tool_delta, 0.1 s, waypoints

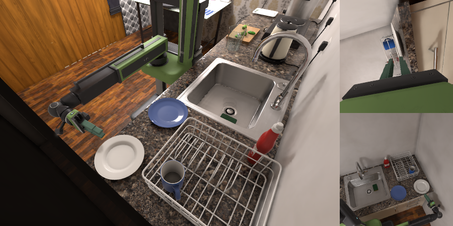R -305 603 408, 88 8 -46, -5 99 9, 21. Camera 1558, 0 76 65, 100 1 0

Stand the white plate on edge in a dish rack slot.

R500515500493500500500
